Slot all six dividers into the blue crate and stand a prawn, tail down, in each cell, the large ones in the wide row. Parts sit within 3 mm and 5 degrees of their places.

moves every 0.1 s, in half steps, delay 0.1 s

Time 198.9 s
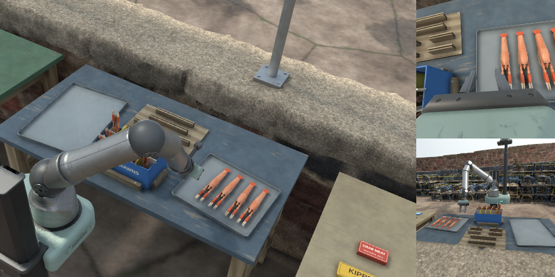C542 R523829562529576559586506450043e483711478

R550548465517512480500e537582441
R538544472510508487500e527570457
R521530484504504493500
R508516494
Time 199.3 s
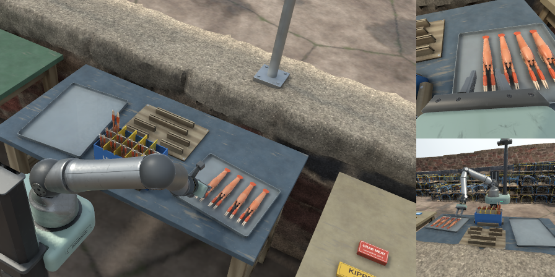C542 R533838555543565563583500444043e491728465

R503508500
hold
hold
hold
hold
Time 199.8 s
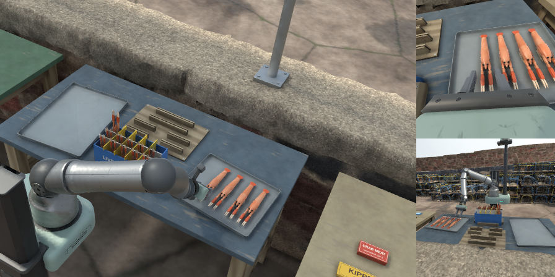C542 R534840555543564563583500444043e493731464

R499516499
R500534500
R500542500
R500538500
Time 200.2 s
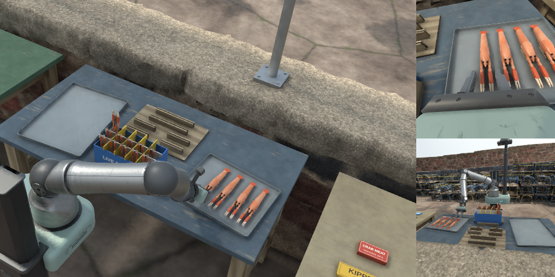C542 R534845555543564563583500444043e494734464

R501526499
R500516500
hold
hold
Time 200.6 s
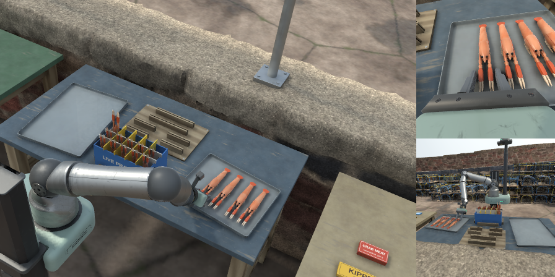C542 R533850555543564563583500444043e496740465

R500500500500500500494
R500500500
hold
R500500500500500500494
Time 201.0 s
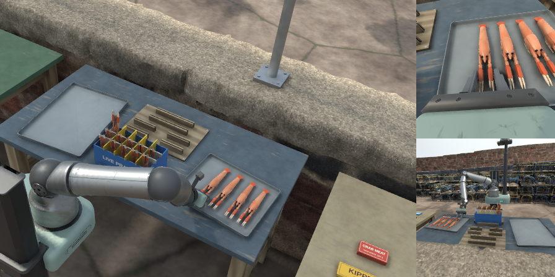C542 R533850555543564563583500444037e496740465

hold
R500500500500500500494
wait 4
R500476500
R497448503
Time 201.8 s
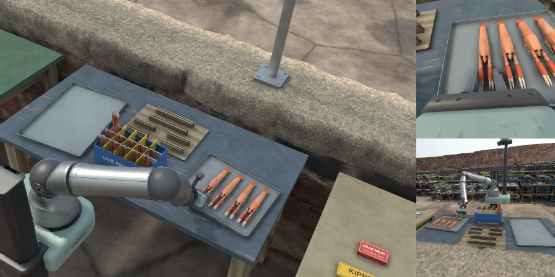C542 R533850555543564563583500444033e496740465

R486422509499498501500
R476410513497496506500
R465410519489494512500
R459420522478494517500
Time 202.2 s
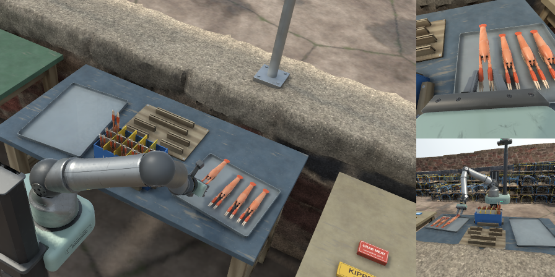C542 R531834556541566563583501445033e490724467

R454426528472494520500
R450428526469496520500
R447430526469496520500
R444432529471496519500
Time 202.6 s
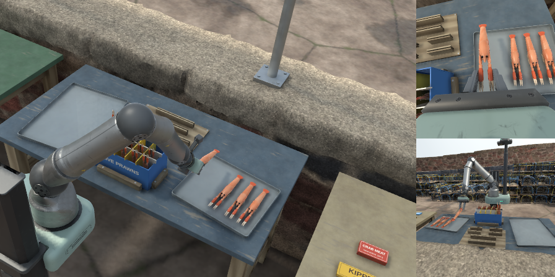C542 R521818561528582550585503448033e472699486

R443434531469498518500
R440436531468498516500
R438438532468498516500
R440440531468498519500
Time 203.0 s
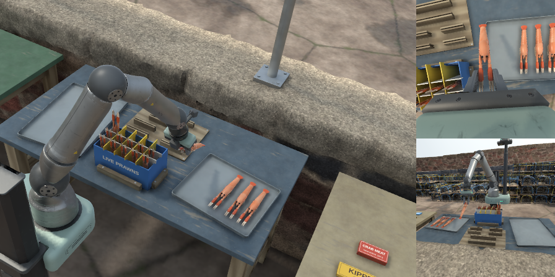C542 R507803568515594529586502449033e452686504

R438442532468498519500
R434444534468496516500
R433444535468496516500
R433446535468498516500
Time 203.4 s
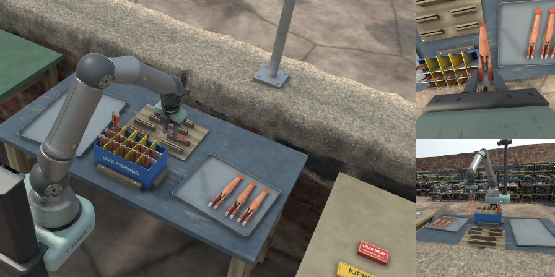C542 R493790575502600505587501450033e444684511

R431450537468498516500
R429450537468496516500
R427452538468496519500
R427454538468496519500
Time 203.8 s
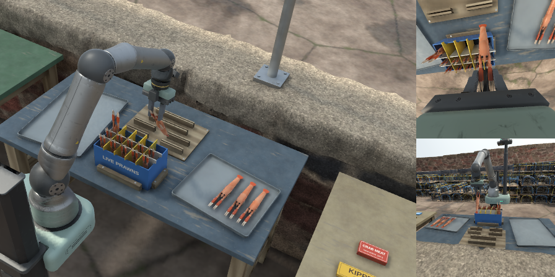C542 R478778583490598481588500452033e443687521

R426458540468496519500
R424462541469498518500
R424474541471498516500
R429486540475498515500
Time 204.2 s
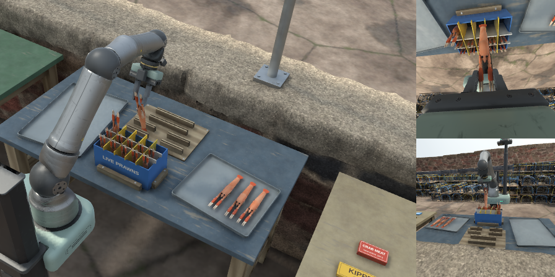C542 R462768592478588458589500454033e445694534

R448504531483498509500
R471518516493498504500
R489518506
R497512500
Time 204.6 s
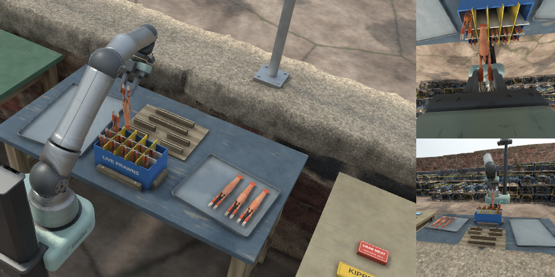C542 R450768598473580446590500456033e445701544

R500506500
hold
hold
hold
